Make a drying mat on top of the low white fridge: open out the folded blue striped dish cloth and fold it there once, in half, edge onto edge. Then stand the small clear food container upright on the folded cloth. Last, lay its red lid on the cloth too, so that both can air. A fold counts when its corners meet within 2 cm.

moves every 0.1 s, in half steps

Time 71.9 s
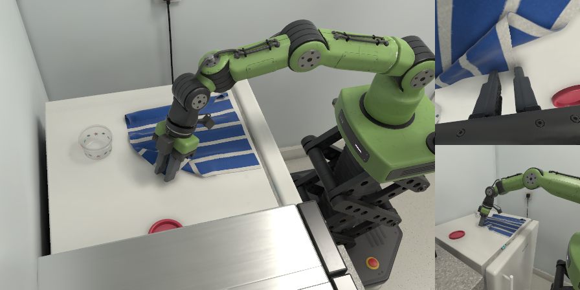C551 R480718400475593472575500434022e553645437

R503502503
R503502503500500500490
R501502504499500498490
R501502502499500498490
hold
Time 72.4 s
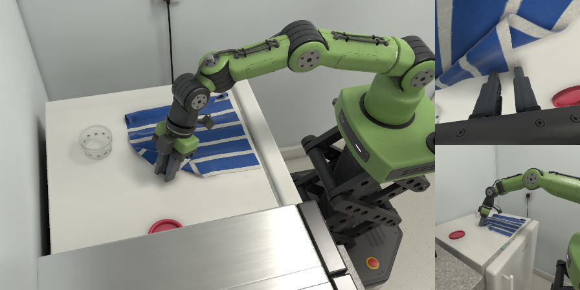C551 R480718400475593472575500434022e553646438

hold
R503502503500500500494
R503502503500500500494
hold
R503502501502500499495
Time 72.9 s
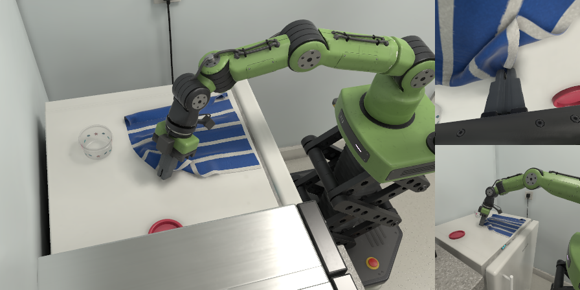C551 R480718400475593472575500434003e553645438

hold
hold
hold
R495488498497510503500
R485474495494520507500
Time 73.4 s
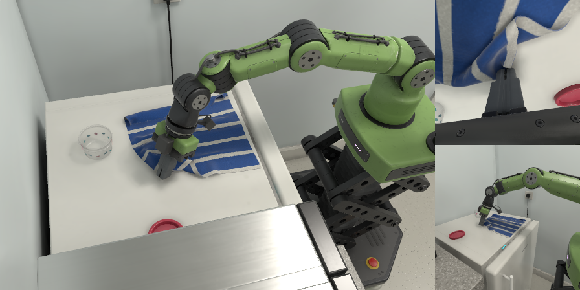C551 R479717400472592472572501430002e553645437

R475470490492528512500
R470476488491534514500
R467484487489538515500
R467492487489538515500
R467502487487536516500
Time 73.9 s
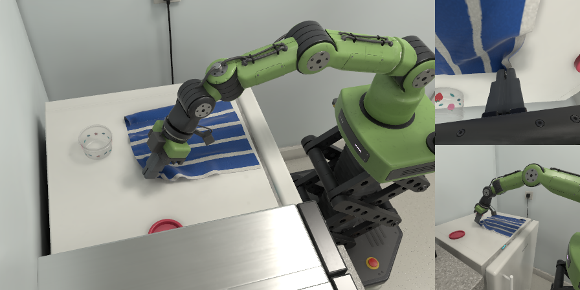C551 R470713396453585476546500411002e556642433

R467510487487532516500
R472514487491524514500
R479516489495514510500
R487508494
R496502501499502503500
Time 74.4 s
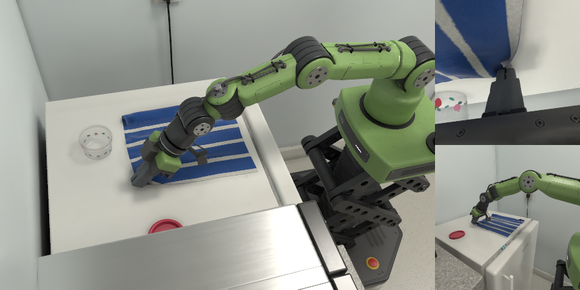C551 R464717393442579479532499405002e555648428

hold
hold
hold
R501502502500500500519
hold
R503504503
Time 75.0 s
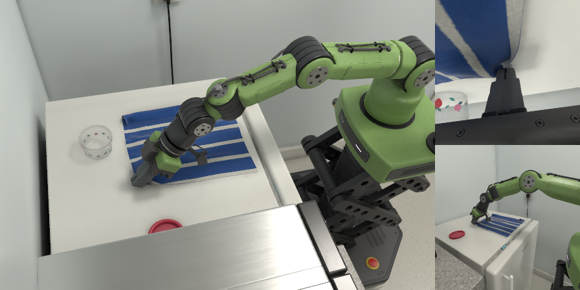C551 R464717393442579479532498405002e555648428

R503502503
R501500502
R503492503
R510472509
R521452520501500497500
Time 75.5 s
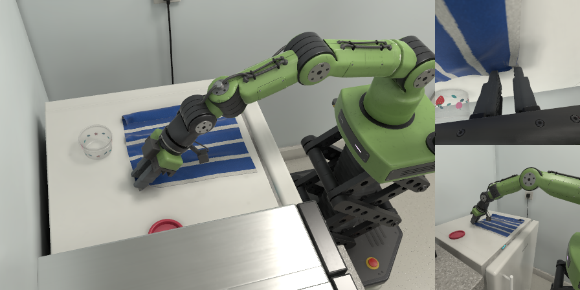C551 R465714394442579479532498405021e556646428

R531448552505500490500
R539458586507502480500
R542468604508504476500
R542472610509504473500
R544476609511504472500
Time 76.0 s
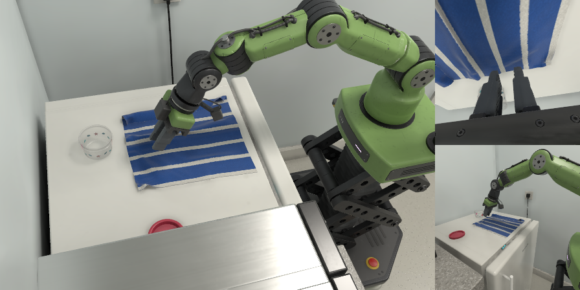C551 R476705417457589486529499404021e560630439

R547476611510504470510
R549480610509504473500
R553486610510502475500
R559492608508502476500
R558496602507500478500
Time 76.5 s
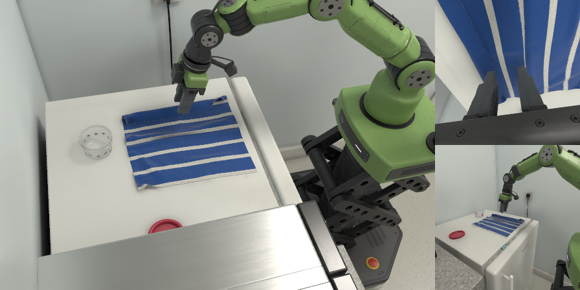C551 R489701445478597494527500404031e563622451

R549498584505500481500
R538498560503500486500
R521498533502500493500
hold
R503498501
hold
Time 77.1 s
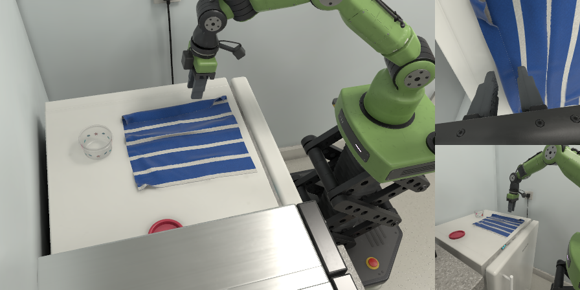C551 R496702456487599496527500404031e564619457

hold
hold
hold
R502498499
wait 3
R490510491501500502484
R479524480
R466542468503500503500
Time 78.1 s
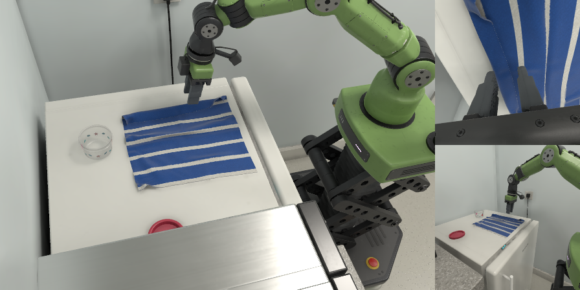C551 R493705453486599497527501404028e562622456

R460552462504500505500
R461556466502500506500
R472550477
R485536489
R495522498501500502500
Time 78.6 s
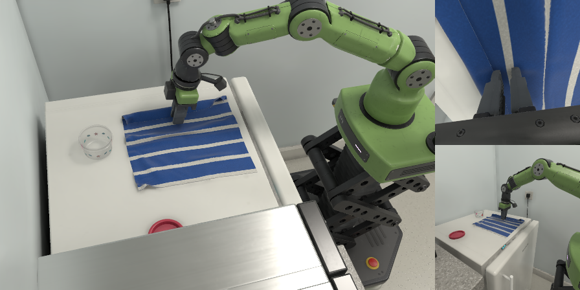C551 R485718446483599498527503404015e555635451

R501510502
hold
hold
R500500506500500500512
R499500513500500500529
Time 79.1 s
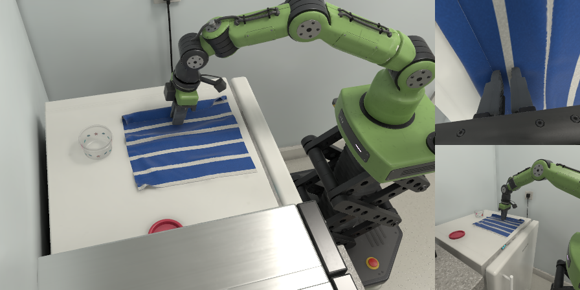C551 R485719446483599499527503404015e555636451

R497500520
R498500522500500500540
R497500520500500500539
R497500520500500500540
R497500520500500500527
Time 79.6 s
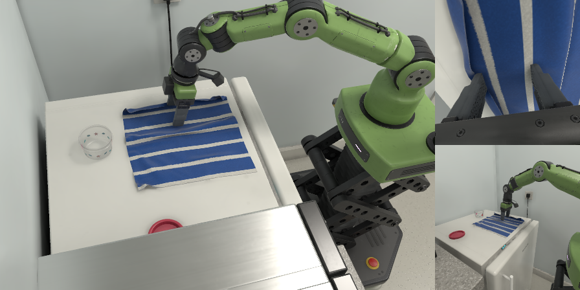C551 R483719451483599498527503404065e554637454

R497500520500500500530
R496500519
R496500519
R499500515
R501500513
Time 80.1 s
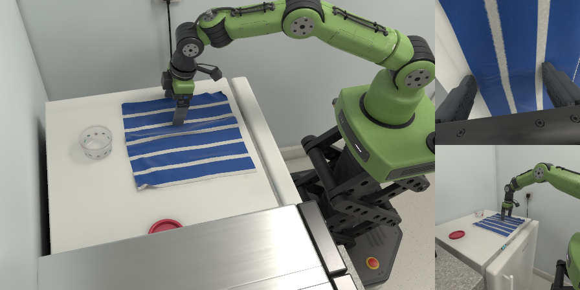C551 R482719456483599498527503404094e553638457

R498496518
R497488525
R506466528
R520446524
R526444518
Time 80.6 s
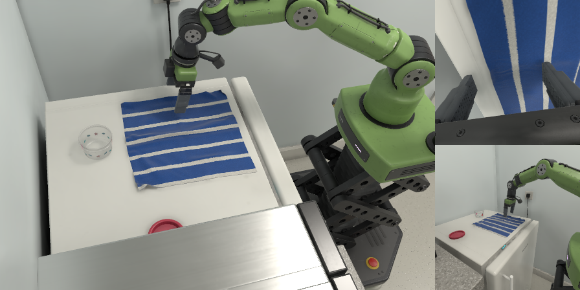C551 R483713461483599498527503404094e555634459

R522454513
R514472508
hold
hold
hold
R501500502500500500460
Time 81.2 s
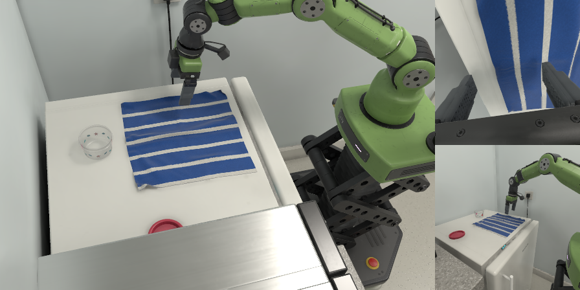C551 R486707463483599498527503404094e558629460

R499504503500500500460
R500508504500500500460
R500510504
R500510504498500501460
R498512507497500499460
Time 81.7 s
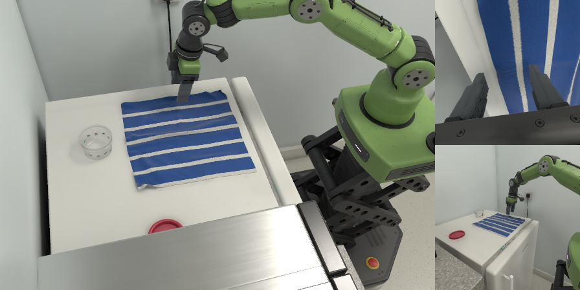C551 R485709463483599498527503404060e557630461

R497520510497500499460
R495528510497500497500
R495532508
R497528508
R500522504
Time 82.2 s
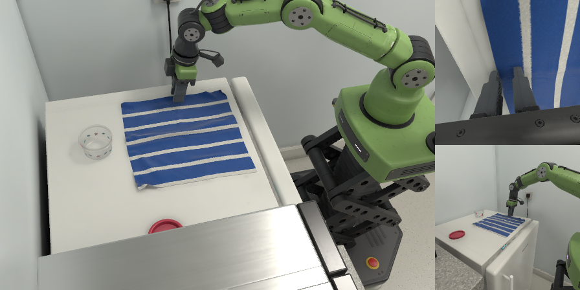C551 R484717466485599496527500404020e554637463

R503518501
hold
hold
R502502499500500500490
R502500499500500500490
R502500499500500500490
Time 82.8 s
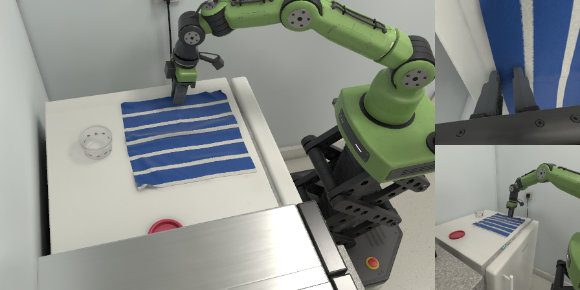C551 R484719466485599496527501404018e554638463

hold
R503502501498500501495
R503502501498500501495
R503502501500500500495
R502502499
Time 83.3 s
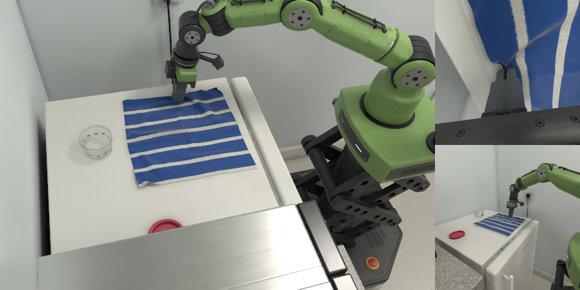C551 R484719466485599496527500404002e554638464

hold
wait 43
R502478495
R504452488
R509426473
R516416458
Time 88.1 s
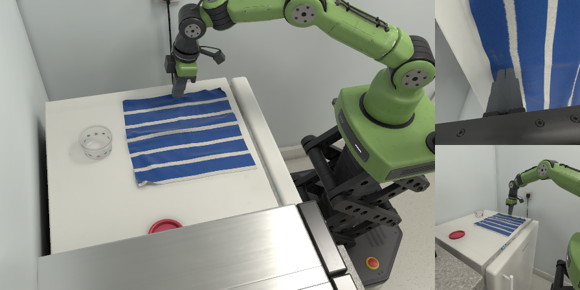C551 R484711463485599496527500404000e556633462

R516434458
R510470477
hold
hold
hold
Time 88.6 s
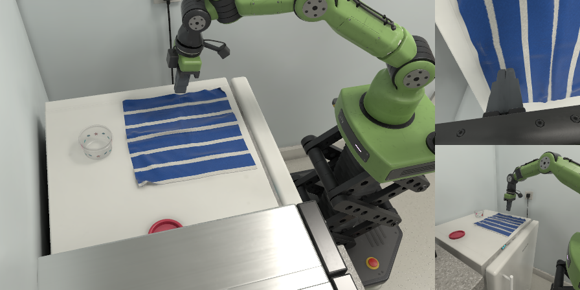C551 R486703458485599496526500404000e558628459

hold
R502510512502500495527
R501526525502500489500
R499542537504500483500
R501550542504500481500
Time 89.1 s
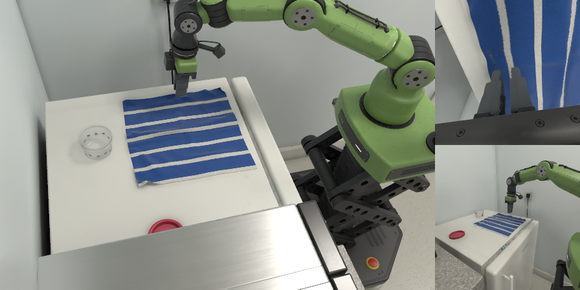C551 R486709463494600499527500404021e554636461

R501552532504500488500
R501548519502500495500
R503536507
R503524503
R503510501
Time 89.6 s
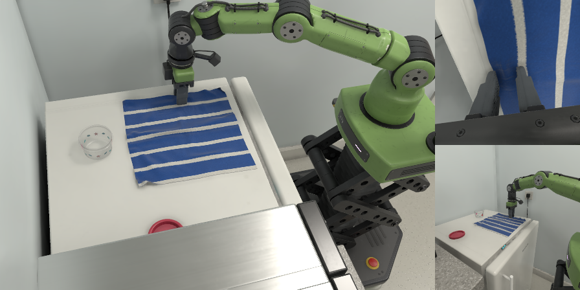C551 R486719467498600500527500404027e551646463

hold
R503500501500500500490
R503500501500500500490
R503500501500500500490
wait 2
R502500499500500500491
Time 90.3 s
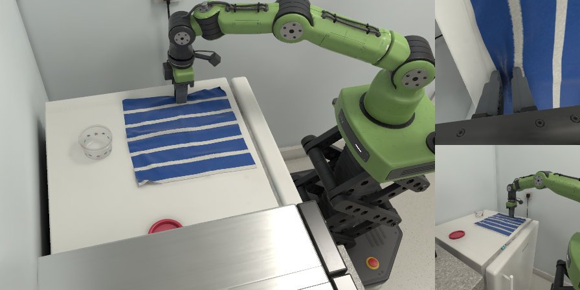C551 R486719467498600500527500404017e551646463

R502500499500500500491
R502500499500500500495
hold
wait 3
R501482497498500501500
R502460493499500503500
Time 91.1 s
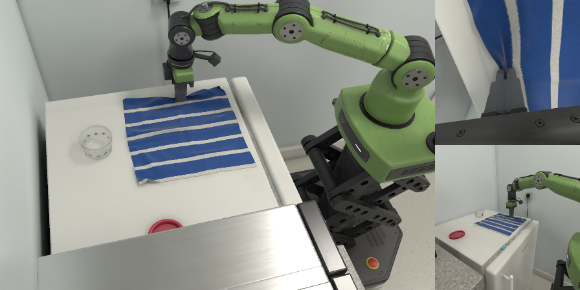C551 R486719467499600500527500404002e551646463

R506442483
R510432470499500503500
R514430458
R517434449
R521444438
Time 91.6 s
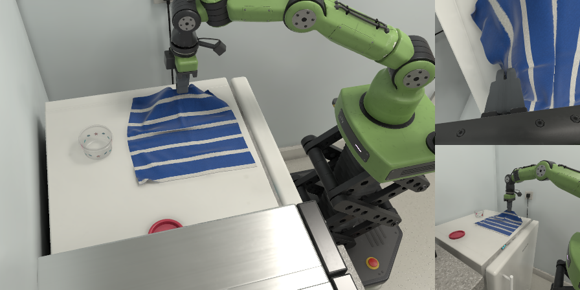C551 R488702458496600499527500404002e555635459

R523454431
R525466426
R526478422
R525494420
R525508420
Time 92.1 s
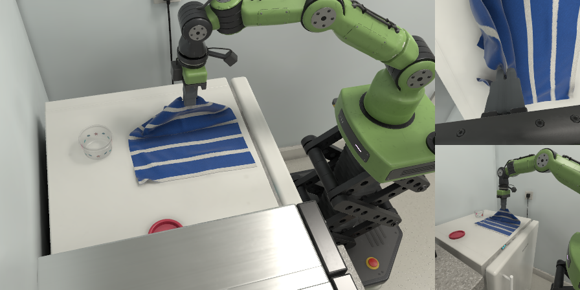C551 R493695440497600499527500404002e560627448

R524522424
R524532429
R519538439
R517540449
R513540461
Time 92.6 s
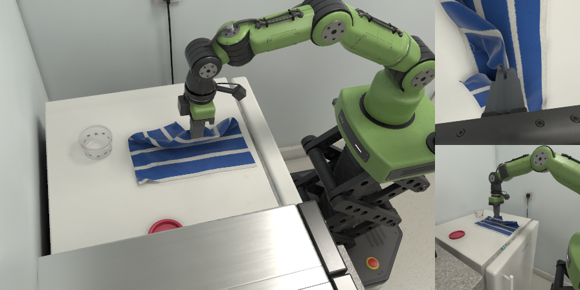C551 R499704419497600499527500404002e561628437

R512538470
R510534475
R509532479
R507532480
R508528482
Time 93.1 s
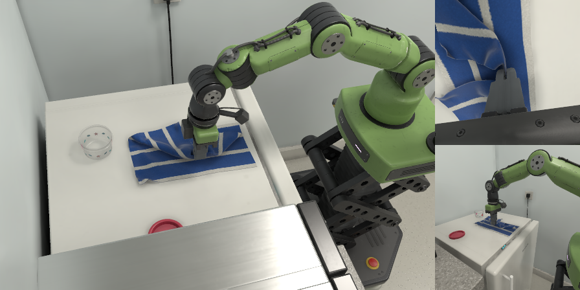C551 R501714412497600499527500404002e560632433

R505516490
hold
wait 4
R501498504
hold
R501496504
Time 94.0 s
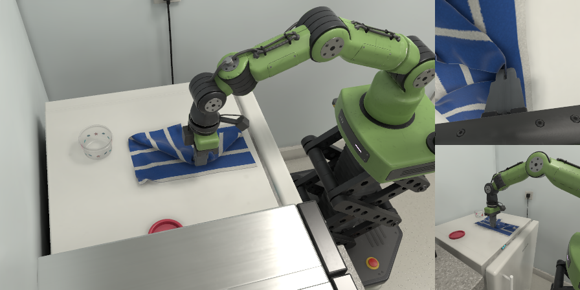C551 R501717411497600499527500404002e560633432

hold
hold
R501502502500500500518
R501506502
hold
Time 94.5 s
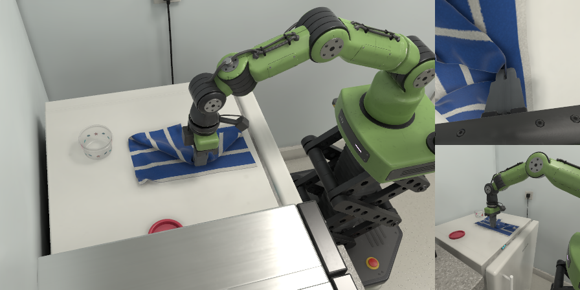C551 R501717411497600499527500404002e560634432

hold
R503492503
R503486501
R501472502
R498462507500502500500
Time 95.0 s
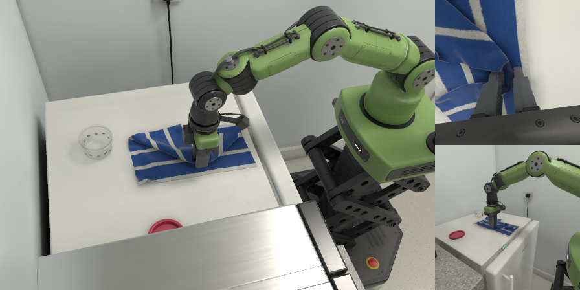C551 R501715411497600499527500404020e560632432

R485460529499512503500
R470468555498524507503
R457480572499532509500
R454492580500536511500
R454500582500536511500
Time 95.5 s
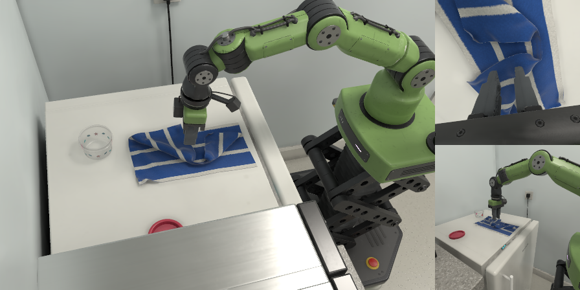C551 R493708425491600500505501400023e559631439

R455500579500532511500
R465498565499526509500
R477498545500520506500
R490498523
R497498510500504500500
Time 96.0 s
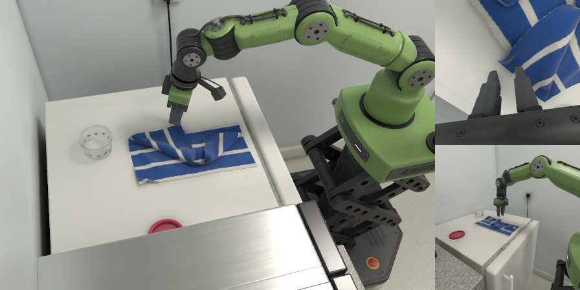C551 R485709439485599503484500401023e556634446

hold
R503498501
hold
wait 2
R504498499
hold
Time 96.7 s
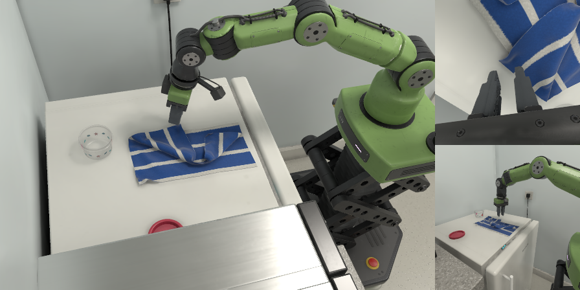C551 R485709439485599503483500401023e556634446

hold
hold
R501506504497508497500
R502516506493516492500
R500524506492522490500
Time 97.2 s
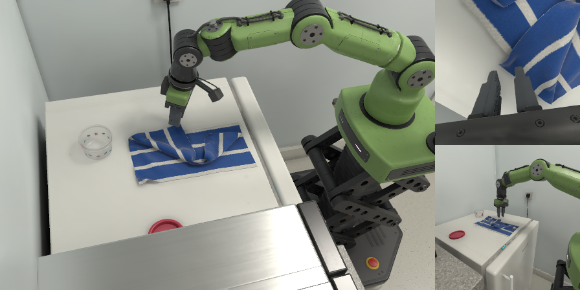C551 R485711439489599501475498403023e555636447

R501526504491524488500
R503528501491524486500
R501526502491522488500
R503522501493514494500
R503518501
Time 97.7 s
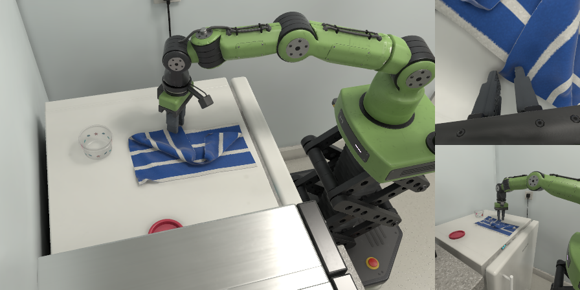C551 R485719439497600495458494409023e550648449

R503508501500500500497
R502502499500500500496
R503500501500500500508
R503500501500500500490
hold
hold
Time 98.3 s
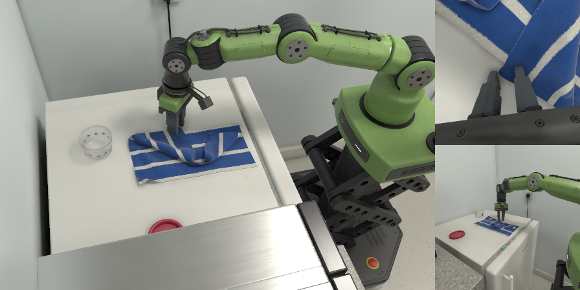C551 R485719439498600495458495409023e550649449

hold
R503500501500500500492
R503500501500500500493
hold
R501500502500500500495
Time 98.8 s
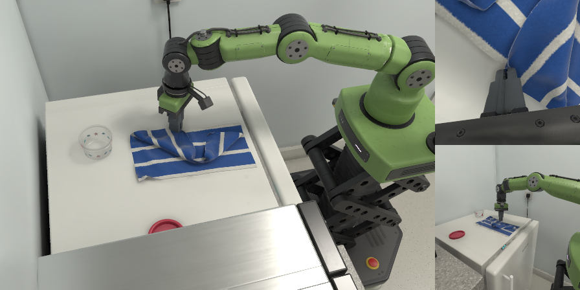C551 R485719439498600495458495409002e550649449

hold
hold
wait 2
R497480497500500506500
R490456491499500513500
R481434477496500519500
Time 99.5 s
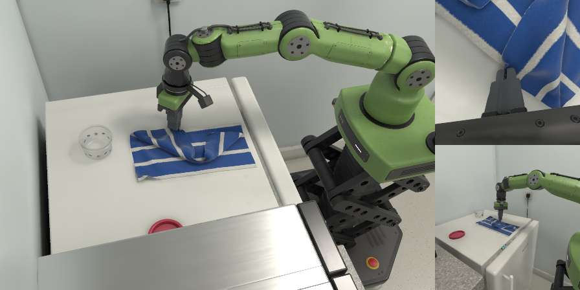C551 R483715438493600495458492409002e551645449

R474424465494500524500
R467426448493500526500
R467438436493500526500
R464464424491500527500
R467490419490500525500
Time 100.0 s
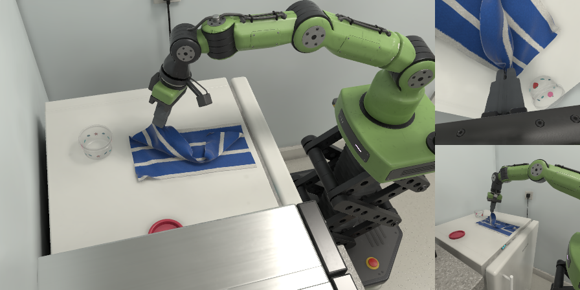C551 R474700424471595489462478410002e555638443

R471518425492500523500
R475536435492500518500
R481542450492500514500
R484538463494500511500
R489534472495498510500
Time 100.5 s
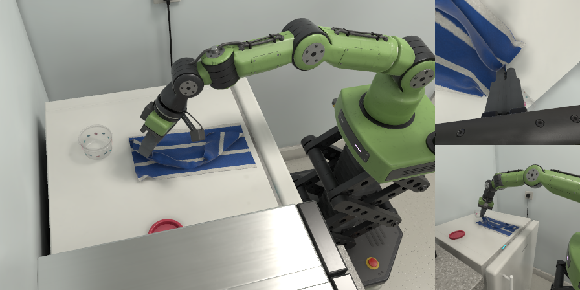C551 R467708408457589483465467412002e554644437

R491534476495498508500
R492530479495500508500
R493526481
R498514490498500505500
R501504497499500503500
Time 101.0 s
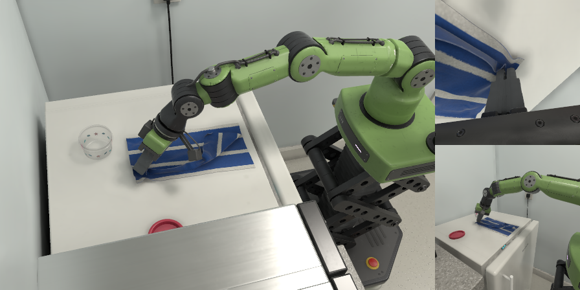C551 R465716402453586481468463413002e553650435

hold
hold
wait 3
R501496504
hold
hold
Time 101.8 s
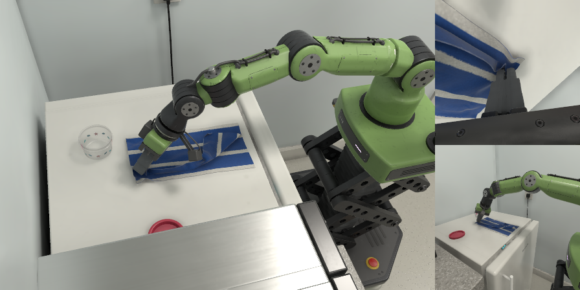C551 R465716402452586481468462413002e553649435

hold
R503498501500500500514
R503496501
hold
hold
hold
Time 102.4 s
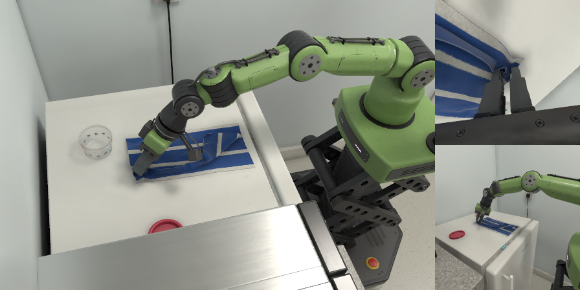C551 R465716402452586481468463413016e553649435

hold
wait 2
R500498496
R500496483499500503500
R501490474498500505500
R500480472498500505500
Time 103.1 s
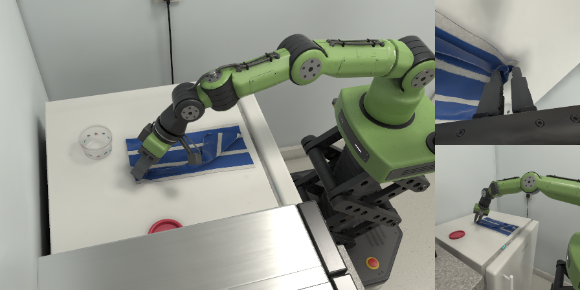C551 R465715399451585480469462413016e553650433

R500468478
R500460489499500503500
R506462504503494501510
R519472516509482496500
R532480533520468490500
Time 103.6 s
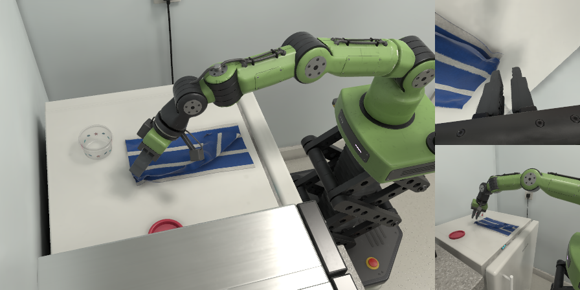C551 R466707397451585479474463411016e555647432

R544478543529454487500
R554474550535446485500
R559472552538444483500
R562480555536442482500
R565490558531440481500
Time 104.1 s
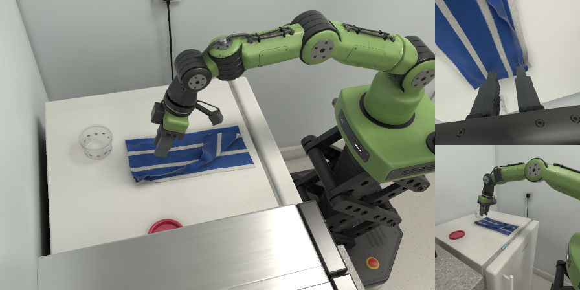C551 R479702409472595489517493402026e557637435

R571502567526438479500
R575512574520438479500
R579520579514440480500
R579522579512444480500
R570518570511452483500
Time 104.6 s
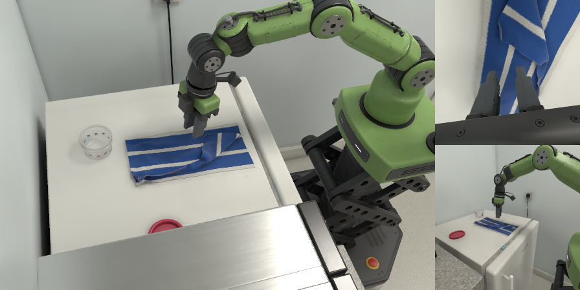C551 R498705427493600496566502425026e562624442

R556514556510462488500
R535508536505474492500
R517502517
R507500506501498497500
hold
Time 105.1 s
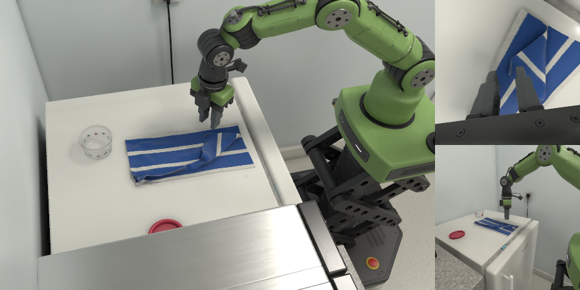C551 R506708435500600500579500439026e565621442

hold
hold
R499512498500512500500
R500526494500524500500
R501534491500530500500
